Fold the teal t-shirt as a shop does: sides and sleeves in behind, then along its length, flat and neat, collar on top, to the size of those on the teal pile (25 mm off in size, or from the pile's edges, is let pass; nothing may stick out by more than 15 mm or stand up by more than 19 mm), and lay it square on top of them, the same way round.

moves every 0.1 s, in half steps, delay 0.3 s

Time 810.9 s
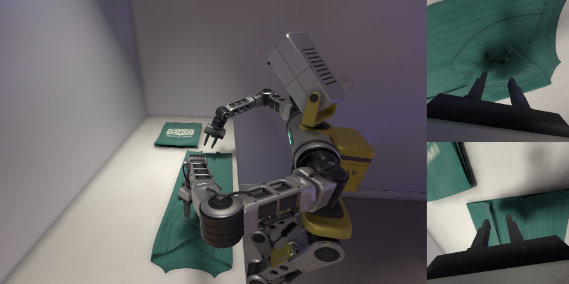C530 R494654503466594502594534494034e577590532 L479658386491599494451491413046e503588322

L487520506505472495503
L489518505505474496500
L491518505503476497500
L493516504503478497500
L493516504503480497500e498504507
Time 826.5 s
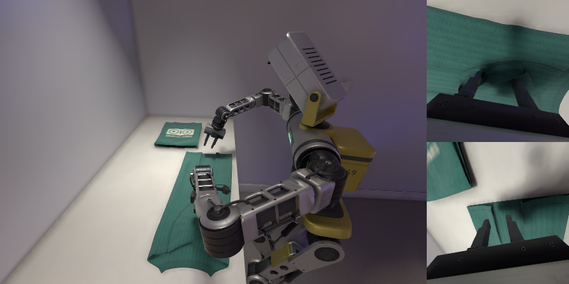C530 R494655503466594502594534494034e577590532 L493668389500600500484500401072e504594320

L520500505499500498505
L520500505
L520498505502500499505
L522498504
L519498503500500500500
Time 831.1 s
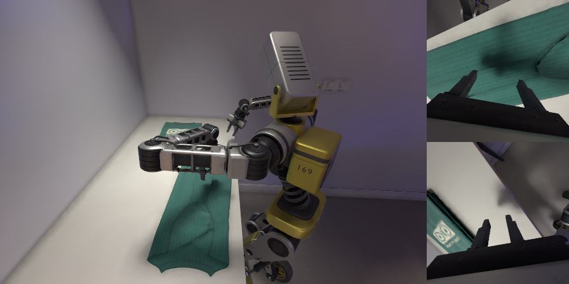C530 R533655545470594518580535450034e621590530 L498652439500600500438500421087e454588383

hold
L500500500
hold
hold
R498500494500504500500 L491500511500498500500
R498498486498508499500 L483498521500496500496
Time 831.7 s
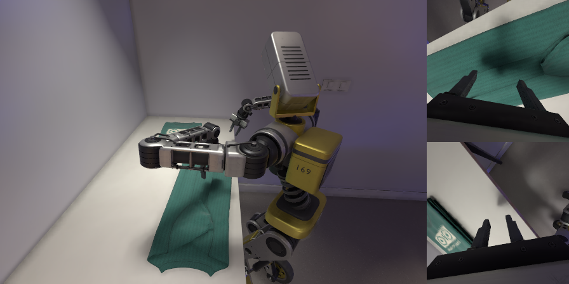C530 R534655545471594518579534449034e621590530 L498652440500600500437500422087e454588383

R496498478495512497500 L477498529500494500500
R495498476495514497503 L472498535500492500497
R494498473495514497500 L468498540500490500500
R496498470495516497500 L467498545500490500497
R495498468495520497500 L464498548500490500500
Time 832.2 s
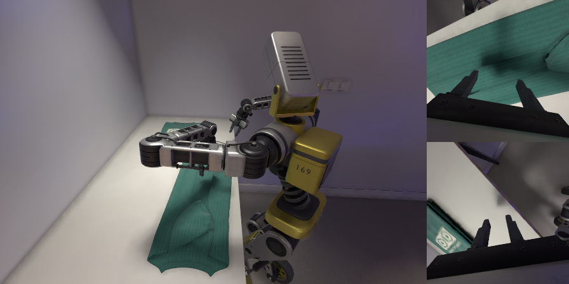C530 R534654541474595518575532442037e619590531 L493652446500600500441500419080e454588386

R492500465493522498500 L463500552501488502496
R491500461493522496500 L461502555501486502500
R493502460493524496500 L462502556500486500497e508498537
R493502460493526496500 L462502558502486499500e511496539
R493504460493526496500 L463504560502486501496
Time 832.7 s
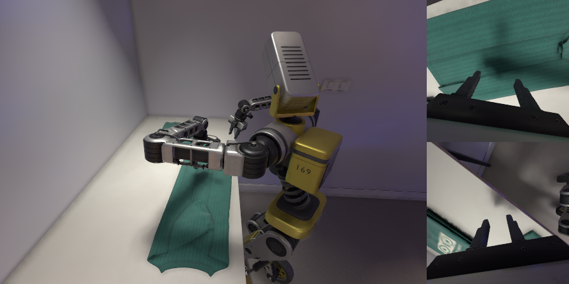C530 R532654532480596517564526428037e614590532 L484652459500600499450500413073e456589393

R491506459491526496500 L467508561501484502500
R491508459491526496503 L469508561500484500497
R491508461490528494500 L473508560502484499500
R491508461490528494500 L476510557502484501496
R490510463493526496500 L480514555501484502500
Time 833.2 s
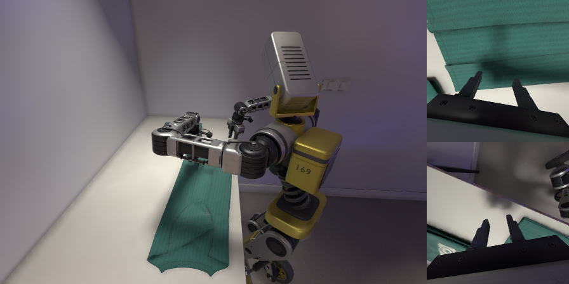C530 R530655520488598513543517411040e606591532 L473654477501600499464500407063e460590405

R490512463493526496500 L484514552500486500497
R490514465493526496500 L487514549500486500500
R491514469493524496500e472504497 L488516547501486502496
R492514471493522496500e477502498 L494518543502486501500
R490512474493522498500 L494516539502488501497
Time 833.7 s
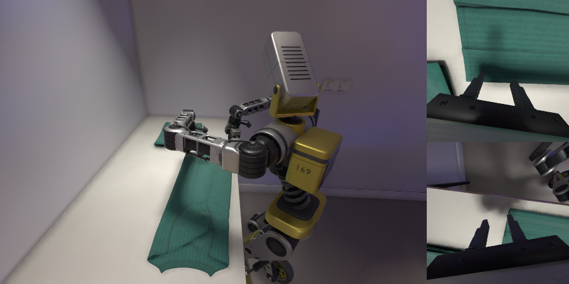C530 R527658510495600508520509402040e597593532 L469657491501600499477499403052e467593418

R491512476493520498500 L498516536501488502500
R494512479493518498500 L499514534500490500496
R495512481495516497500 L500514529500492500500
R493510483495514497500 L501512525501492502497
R494510487496512499500 L503512520501492502500
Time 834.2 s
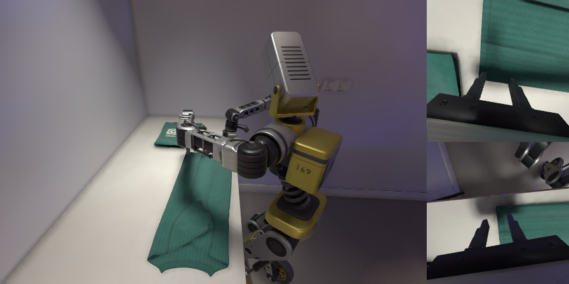C530 R525662504499600503501503400040e591595531 L468662501501600500488500401045e477596429

R497508490498510499500 L502510516
R498504494 L500506508502498499500
hold
hold
hold
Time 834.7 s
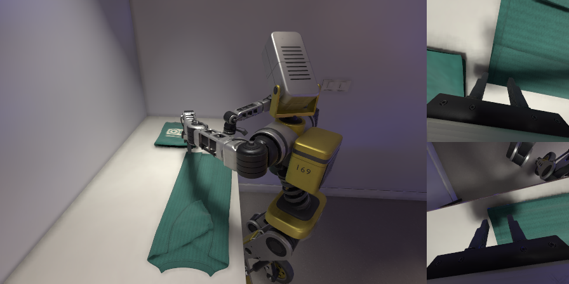C530 R524664501500600500493500400040e588597531 L468664505500600500493500400042e485598435

R499506498 L500504500
R498514494 L499512498
R496520493498500501500 L501520498498498501500
R495522491 L501522498
R497522490 L501520498
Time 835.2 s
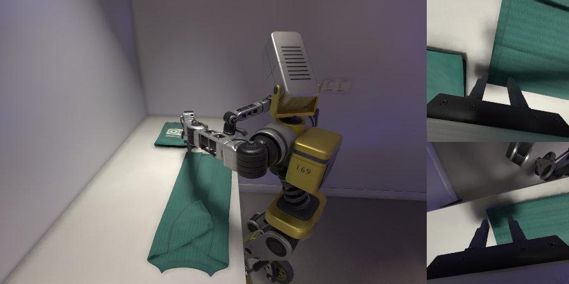C530 R523666500500600500493500400040e588597530 L468666504500600500493500400042e484599435

R498518492 L501516498
L499510498
hold
R500500500 L500500500
hold
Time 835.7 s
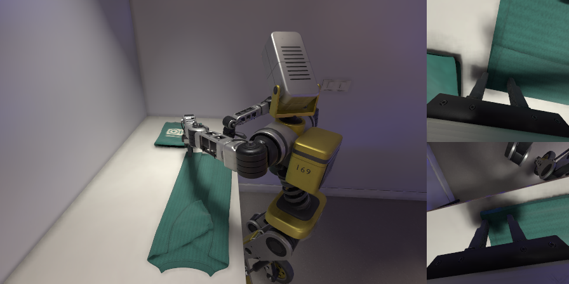C530 R523670499500600500493500400040e586600530 L468670504500600500494500400042e486601435

hold
R500502500 L500502500
R500504500 L500506500
L500508500
R500502500 L500508500
R500502500 L500508500
R500504500 L500508500
